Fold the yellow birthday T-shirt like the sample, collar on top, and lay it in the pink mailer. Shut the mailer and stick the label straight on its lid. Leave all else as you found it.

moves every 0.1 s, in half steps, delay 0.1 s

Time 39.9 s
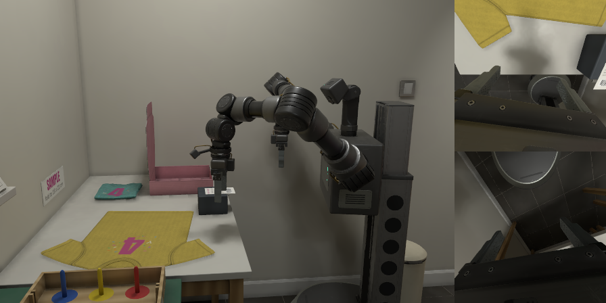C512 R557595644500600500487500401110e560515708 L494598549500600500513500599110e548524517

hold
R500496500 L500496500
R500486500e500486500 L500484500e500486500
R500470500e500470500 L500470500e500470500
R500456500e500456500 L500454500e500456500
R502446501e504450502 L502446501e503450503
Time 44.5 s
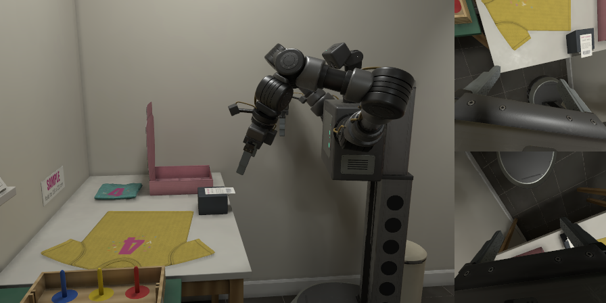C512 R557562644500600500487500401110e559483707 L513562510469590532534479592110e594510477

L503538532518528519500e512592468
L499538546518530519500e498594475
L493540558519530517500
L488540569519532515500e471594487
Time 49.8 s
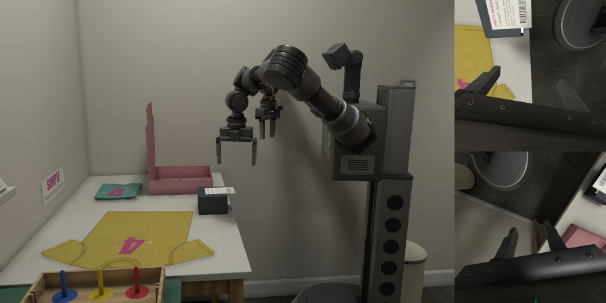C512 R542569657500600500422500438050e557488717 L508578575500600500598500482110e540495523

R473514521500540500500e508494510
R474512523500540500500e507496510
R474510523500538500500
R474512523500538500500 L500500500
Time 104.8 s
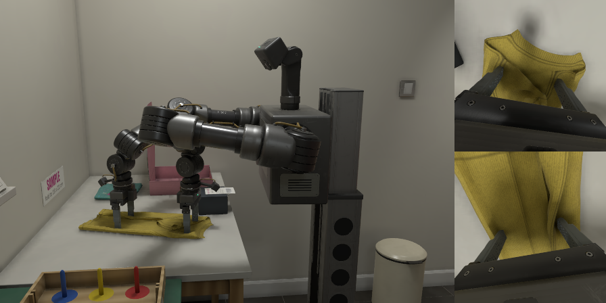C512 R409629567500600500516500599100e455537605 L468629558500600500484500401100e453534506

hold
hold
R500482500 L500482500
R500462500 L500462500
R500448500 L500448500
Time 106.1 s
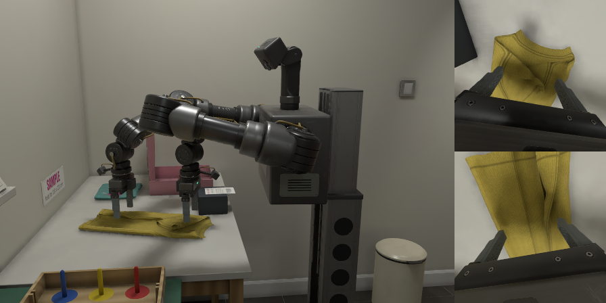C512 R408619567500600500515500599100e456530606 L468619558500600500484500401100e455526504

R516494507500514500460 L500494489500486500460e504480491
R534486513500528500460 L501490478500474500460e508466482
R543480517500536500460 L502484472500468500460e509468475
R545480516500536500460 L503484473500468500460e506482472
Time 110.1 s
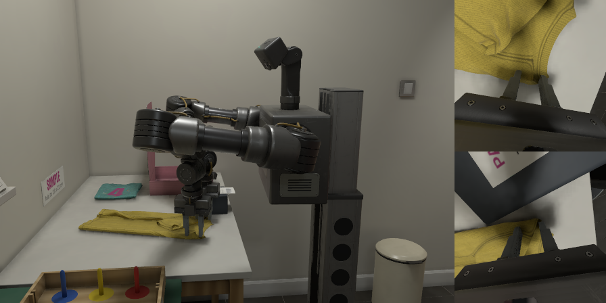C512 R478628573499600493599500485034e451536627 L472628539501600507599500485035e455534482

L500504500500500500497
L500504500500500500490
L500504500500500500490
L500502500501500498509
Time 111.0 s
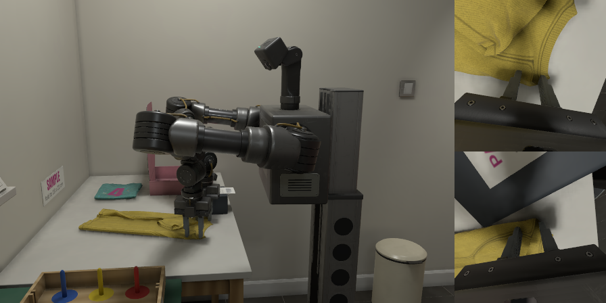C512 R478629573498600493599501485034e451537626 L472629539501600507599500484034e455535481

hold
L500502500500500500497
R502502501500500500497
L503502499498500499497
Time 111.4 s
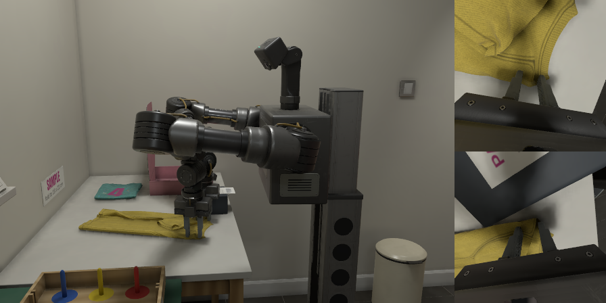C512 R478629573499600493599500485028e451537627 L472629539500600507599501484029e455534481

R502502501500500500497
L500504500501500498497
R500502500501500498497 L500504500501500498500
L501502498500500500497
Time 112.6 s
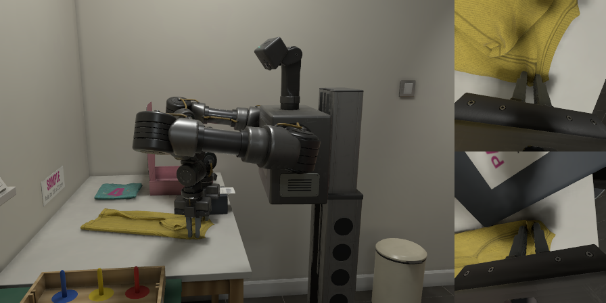C512 R478629573498600493599501485012e451537627 L472629539501600507599500484014e455535481

R502502501501500498497
L500504500498500499497
R503502499500500500497
L502502501500500500497
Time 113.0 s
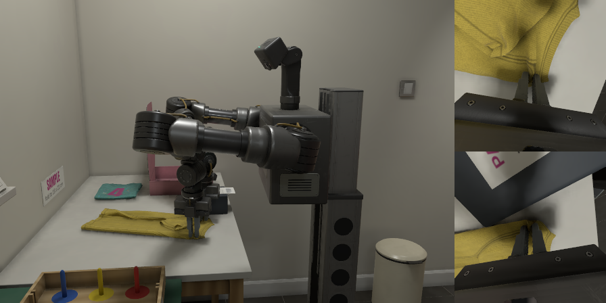C512 R478629573499600493599500485004e451537627 L472629539501600507599500484009e455535482

R500504500500500500497
hold
L501504498
hold
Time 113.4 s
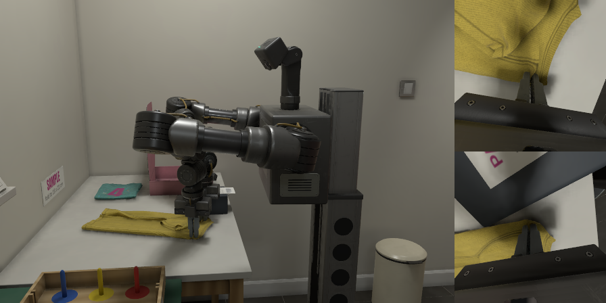C512 R478629573498600493599501485003e451537627 L472629539500600507599501484004e455535482

hold
R500500500 L500500500
R500498500 L500498500
R500496500 L500496500
R500492500 L500494500
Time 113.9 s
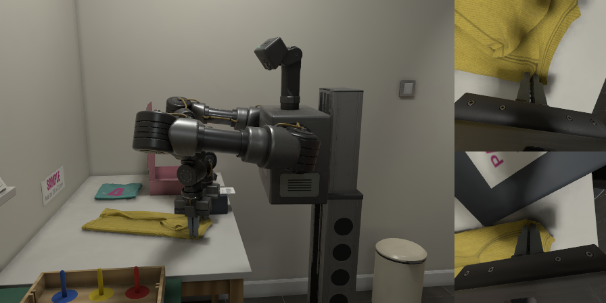C512 R478629573499600493599500485003e451536627 L472628539501600507599501484004e455534482

R496482500 L496484500
R490472502 L493474501
R488468503 L488466501
R488468503 L486466502
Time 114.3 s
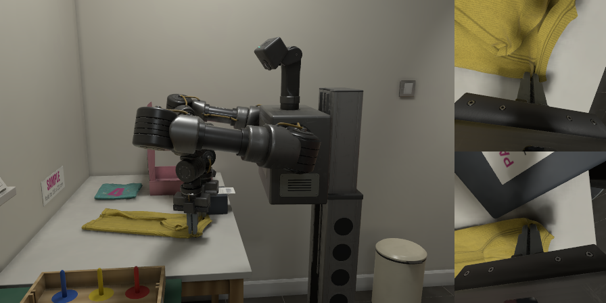C512 R477625574499600493599500485003e452534628 L471625539501600507599501484004e455532481

R483466503e507464519 L481466503
R477466503 L476466505
R472466505 L472466505e510468493
R470466504 L470466504
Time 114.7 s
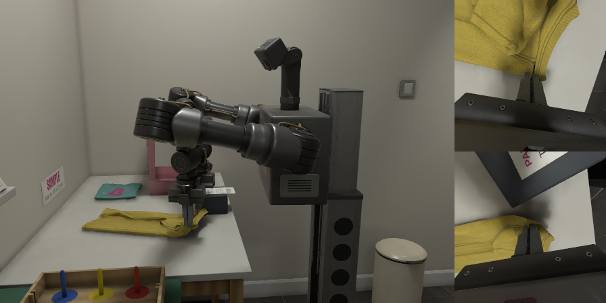C512 R473618574499600493599500485003e453527631 L467618540501600507599500484004e457526480

R464470506 L467470505
R462474507 L462472507
R457476507 L457476507
R460476506 L460478506
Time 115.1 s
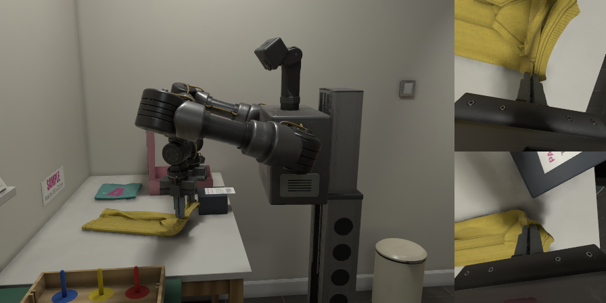C512 R465611576499600493599500485003e455522637 L459611541501600507599500484004e459521479

R474484504 L474484504
R490494502
hold
hold
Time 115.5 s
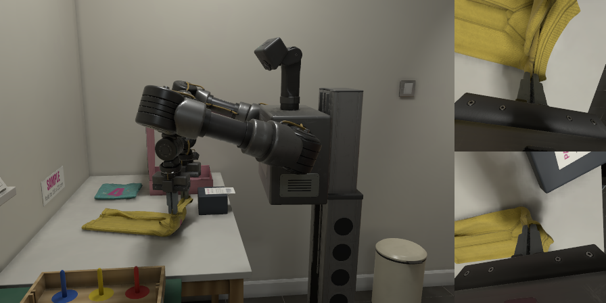C512 R461609576499600493599500485003e455521638 L456609541501600507599500484004e459520479

R500500500
hold
R486496502 L486498502
R463490505 L462490507
R441486509501500503500 L441486509501498503500
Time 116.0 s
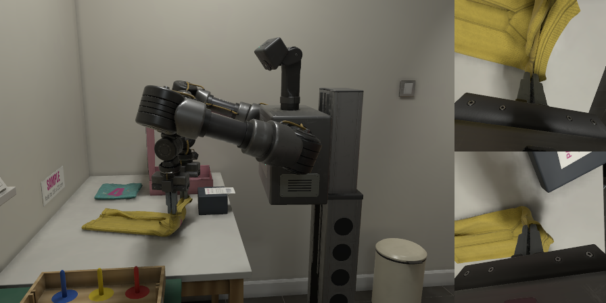C512 R459609576499600493599500485003e455521638 L454609542501600507599501484004e459520479

R433484512500500504500 L434484510
R433484512 L434484510500500504500e500488520
R436482511500502504500 L434482510500500504500e500486524
R436488511500502504500 L433486512499500506500e497492525
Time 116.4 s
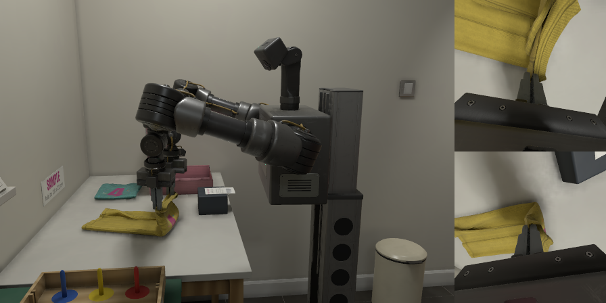C512 R445605579497600493599502485003e456520641 L439605544498600507599503485004e459518483

R433498512501500507500 L433498512501500507500e496502524
R433508512501500507500 L436508511501500507500
R433512512501500507500e498504495 L433510512501500507500
R433510512501500507500 L433510512501500507500
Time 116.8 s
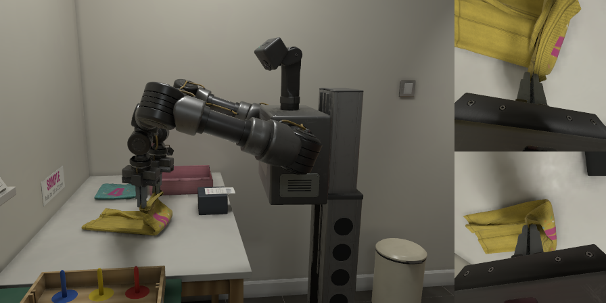C512 R433606581493600494599506485003e456520641 L428606546495600508599506485004e458518487

R435508512501500507500 L435510512501500507500
R438514511500500509500 L438514511501500507500
R440522510502500510500 L440522510500500509500
R442530511502500510500 L442528511502500510500
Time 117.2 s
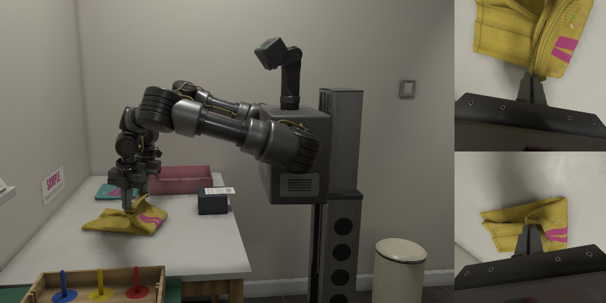C512 R420608583488599494598511485003e455522639 L415608548491599509598510485004e456521493

R443532509502500510500 L443532509502500510500
R441532509500500509500 L441532509502500510500
R443530509500500509500 L443530509500500509500
R450528508500500509500 L449528510500500509500
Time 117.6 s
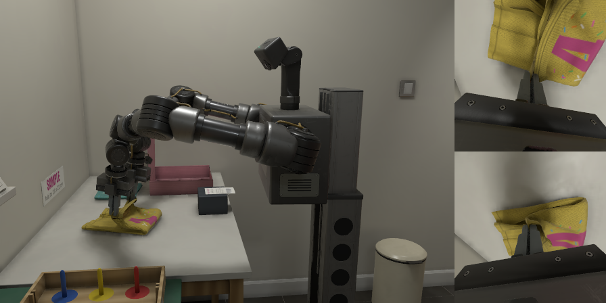C512 R407616585482598496597517485003e453528636 L402615550484598510597517485004e454529501

R460524506501500507500 L461524509501500507500
R469522506 L470520504
R472518503500500504500e497512488 L472520503500500504500
R474518504500500504500e497512488 L472520503500500504500
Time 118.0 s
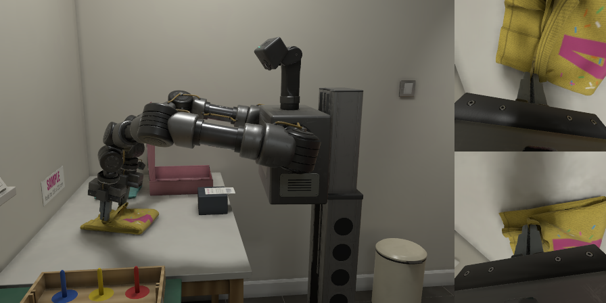C512 R400620586479598496597520485003e452532633 L395620552481598510597520485004e453534506

R473520506500500504500e497512488 L473520506500500504500
R475520506501500503500 L474518504
R476520505501500503500 L476520505
R481514503 L481516503501500503500
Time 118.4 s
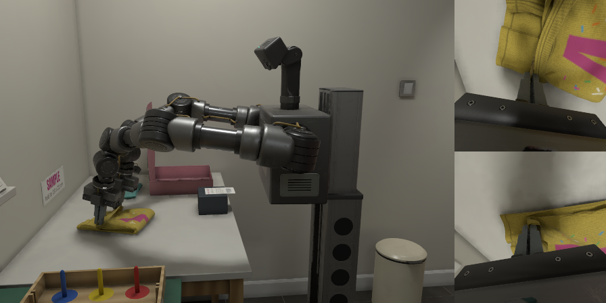C512 R395624587477597496596522485003e452535630 L390624553480597510596522485004e453538511

R490508502
hold
hold
hold
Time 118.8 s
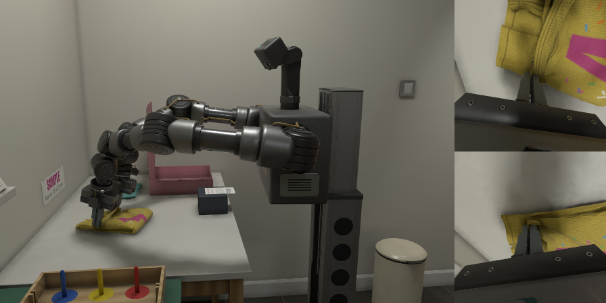C512 R394625587477597496596522485003e451536630 L389625553479597511596523485004e453540511

hold
hold
R500500500500500500526 L498500499500500500524
hold
hold
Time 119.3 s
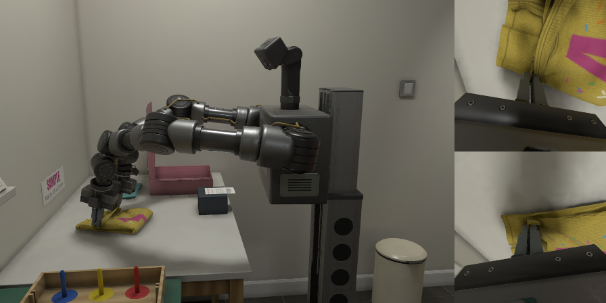C512 R394625587477597496596522485005e452536630 L388625553479597511596523485019e453540511

hold
L502500501
hold
hold
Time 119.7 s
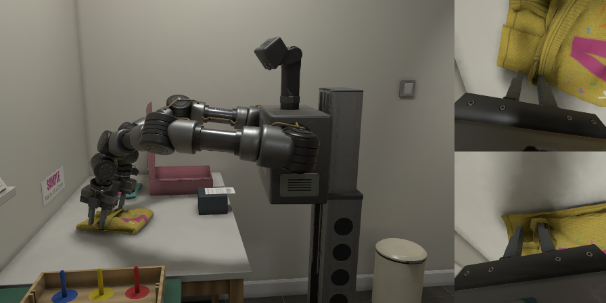C512 R394625587477597496596522485028e452536630 L389625553479597511596523485028e453540511

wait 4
R493500501500500504500 L491498500500500504500
R483498503501500507500 L483498503501500507500
R479496504502500510500 L479496504500500509500
R477496503502500510500 L478496505502500510500
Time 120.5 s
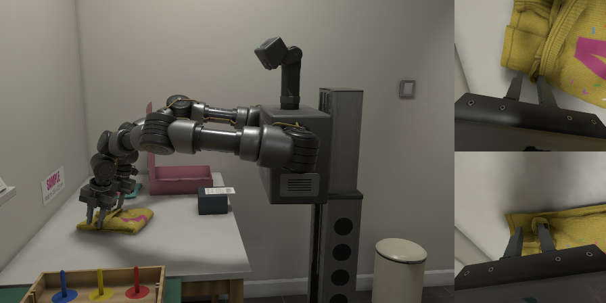C512 R392625588474596497596525485029e451536630 L387625553476596511595526485028e453540511

R474494504501500512500 L474494504501500512500
R474492504501500512500 L472492503501498512500
R474490504502500514500 L474492504501500512500
R474488504503500512500 L474488504503500512500
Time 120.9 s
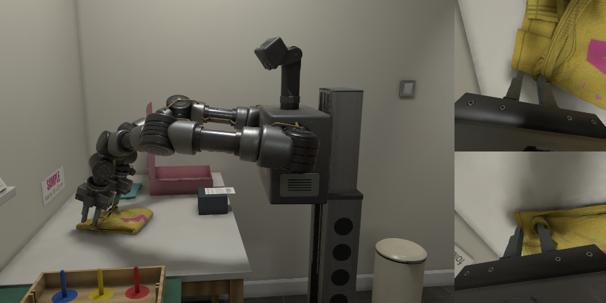C512 R387623588467594498593533486029e451536630 L381623554469594512593533486028e453540512

R481478503 L483478503
R490464502 L490464502500500504500
R496456500499500502500 L497456501
R502456501498500499500 L503456499500500500500
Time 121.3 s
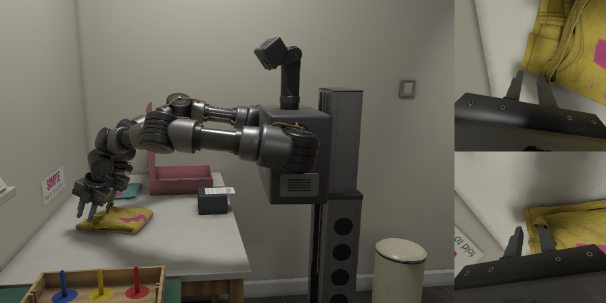C512 R384617589462593499592537486029e452533629 L378617554464592513592538486028e453537511

R530462496497500492500 L531462494498500490500e507456490
R561468490497500483500 L560468490497500481500
R581470486497500477500e510462516 L581472486497500477500
R585470486498500475500 L585470486497500477500
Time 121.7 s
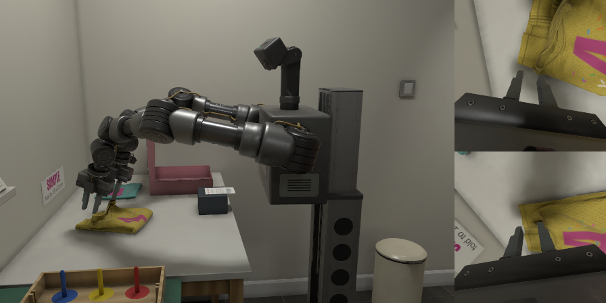C512 R393610587471596497595528485029e453526632 L388610553473596512595529485028e454529507

R585472486498500475500 L585472486495500476500
R585474488495500476500 L585472488496500474500
R585474488495500476500 L586472489496500474500
R579472490497500477500 L580474488495500476500
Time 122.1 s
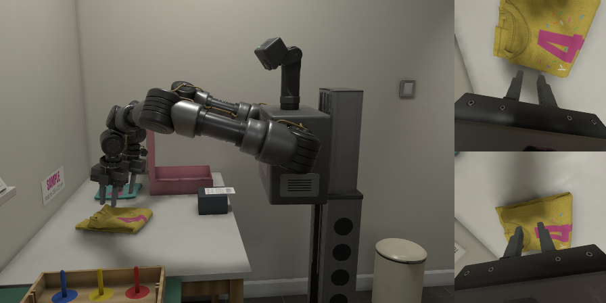C512 R410605585486599495598513485029e455521636 L405605550489599509598513485028e456522502

R554480492498500484500 L552482491497500483500
R524492495
L504500500
hold
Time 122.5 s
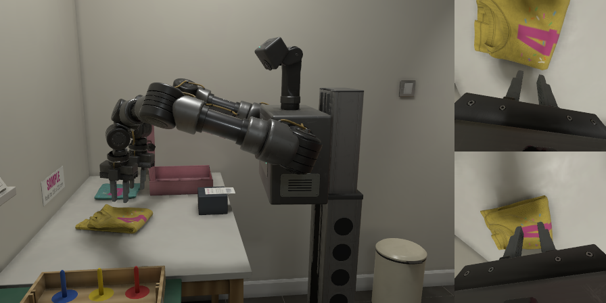C512 R417602584493600494599506485029e456520637 L411602549496600508599505485028e457520500

hold
R504522500499500497535 L504522502501500498536
R506544501500500496500e492524499 L505546504499500497500
R505560504501500494500e491532500 L506560507500500496500
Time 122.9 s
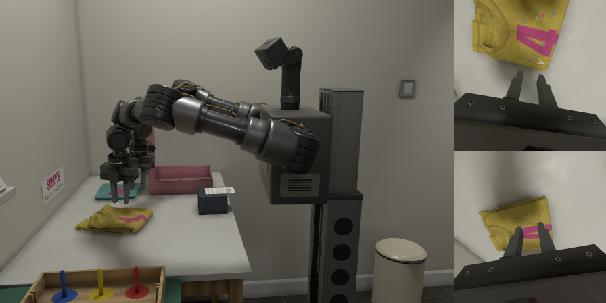C512 R417605584494600494599505485029e455521637 L412605549497600508599505485028e456520500

R505560504500500496500e491534500 L506558507500500496500
R507558503498500495500e491538505 L507558503500500496500
R509554504 L507556503498500495500
R505544504499500497500 L505546504
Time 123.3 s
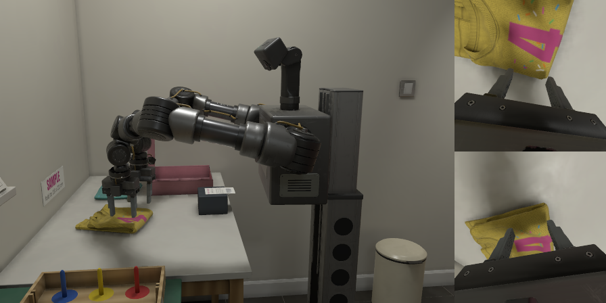C512 R419618585498600493599501485064e453529637 L413618550500600507599501485064e454530503

R501536503 L503534503
R500526500 L500526500
R501524498 L501524498
R501520498 L500520500
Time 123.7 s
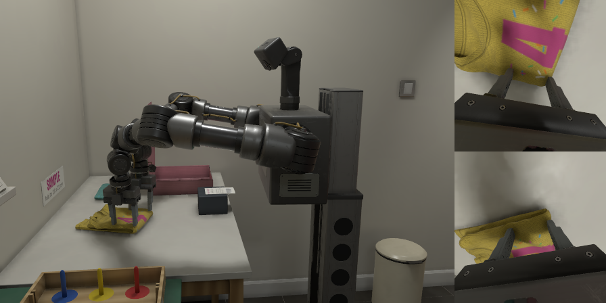C512 R419624585499600493599500485064e452534637 L413624551501600507599500485064e453534504

R500516500 L500516500
R502514501 L500512500
R500512500 L500510500
L500508500
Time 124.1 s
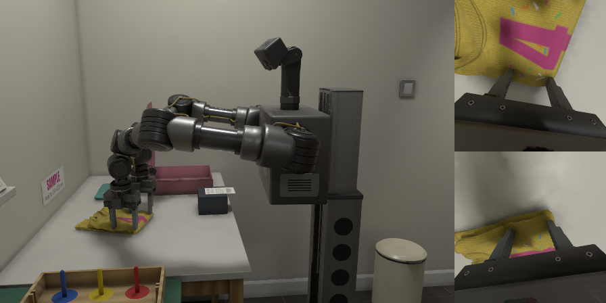C512 R419627585499600493599500485063e452536637 L413627551501600507599500485064e453536504

hold
hold
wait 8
R502504501500500500497 L500502500500500500497
hold
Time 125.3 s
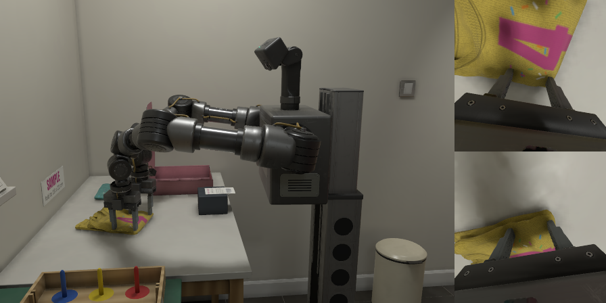C512 R419627585499600493599500485063e452536637 L413627551501600507599500485062e453537504

L500502500500500500497
R499504502501500498497
L500502500500500500497
R500504500500500500497
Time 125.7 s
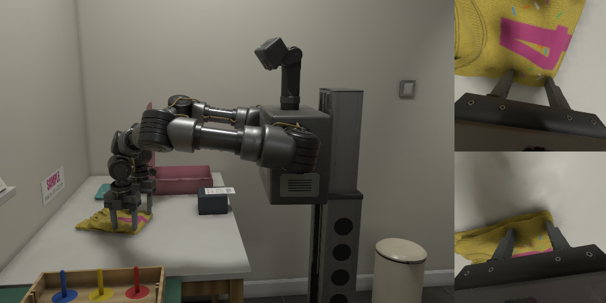C512 R419627585499600493599500485058e452536637 L413628551501600507599500485056e453537504

L500502500500500500497
R502504501500500500497
L500500500500500500497
R500504500501500498497
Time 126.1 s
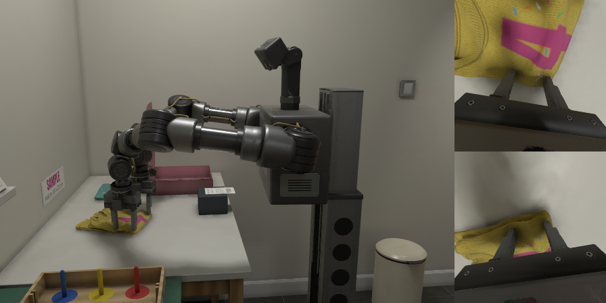C512 R419627585498600493599500485053e452536637 L414628551501600507599500485051e453537504

L498502499500500500497
R501504503501500498497
L500502500500500500497
R502504501500500500497
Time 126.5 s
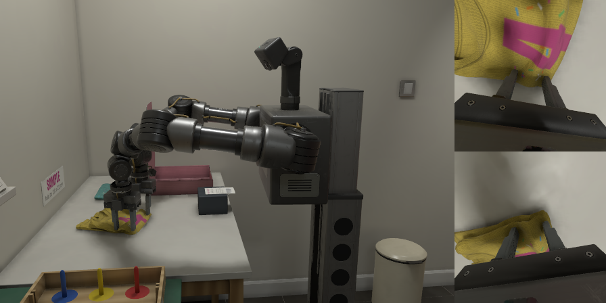C512 R419627585499600493599500485048e452536637 L413628551501600507599500485045e453537504

L500500500500500500497
R500504500500500500497
L498502499500500500497
R499504502501500498497
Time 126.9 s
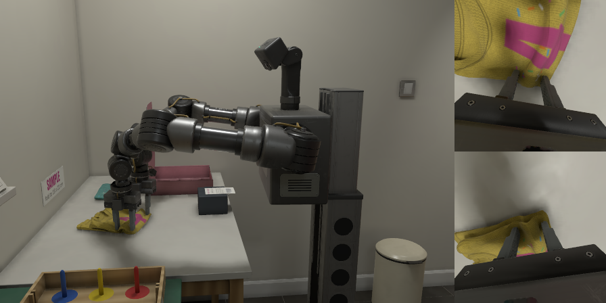C512 R419627585499600493599500485043e452536637 L413628551501600507599500485040e453537503

L500502500500500500497
R502504501500500500497
L500500500500500500497
R502504501500500500497
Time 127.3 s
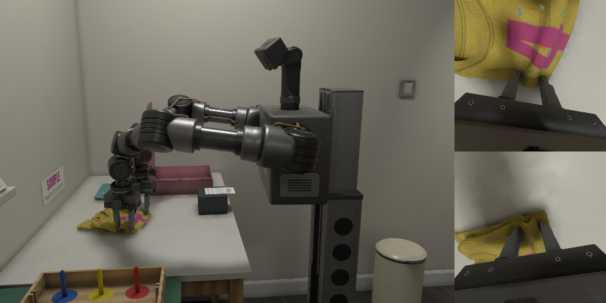C512 R419627585499600493599500484038e452536637 L413628551501600507599501485035e453537503

L500502500500500500497
R500504500501500498497
L500502500500500500497
R499504502501500498497
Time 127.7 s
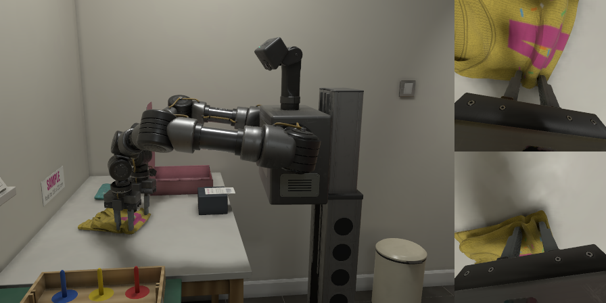C512 R419627585499600493599500484034e452536637 L414628551500600507599501485030e453537503

L498502499498500499497
R502504501500500500497
L500502500500500500497
R502504501500500500497
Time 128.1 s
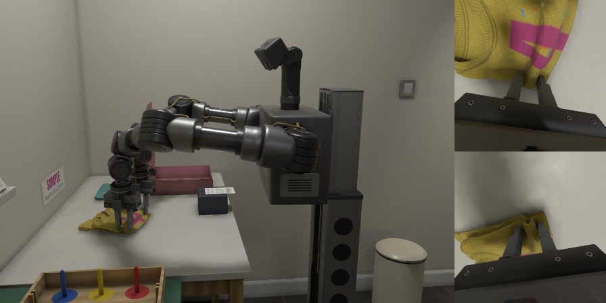C512 R419627585499600493599500484030e452536637 L413628551501600507599500485025e453537504

L498502499500500500497
R499506502501500498497
R499506502 L500502500500500500497
R500506500500500500497 L500502500
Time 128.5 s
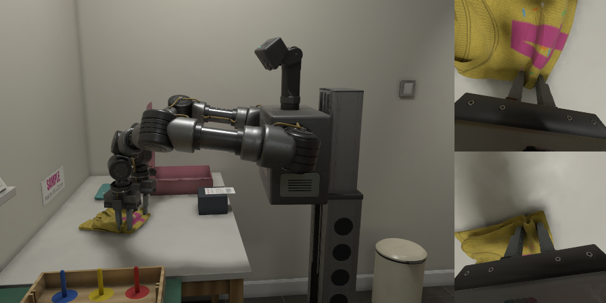C512 R419627585499600493599500484027e452536637 L413627551501600507599501485022e453537503

L498502499500500500497
R501504503500500500497
L500504500500500500497
hold
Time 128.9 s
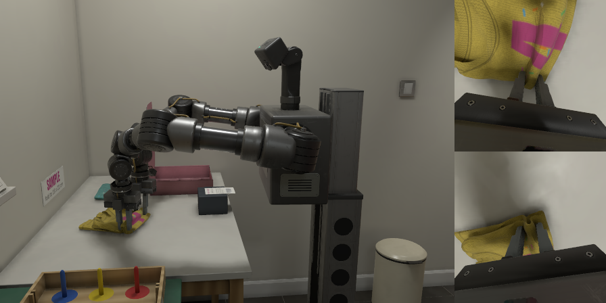C512 R419627585498600492599500484024e452536637 L413627551500600507599501485019e453537503

R500506500503500499497
hold
hold
hold
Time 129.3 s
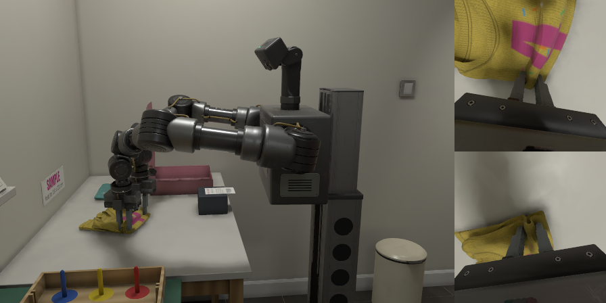C512 R419627585499600493599500484023e452536637 L413627551500600507599501485019e453537503

hold
R500504500500500500492 L498502499499500497492
L498500499
R499504502501500498493
hold
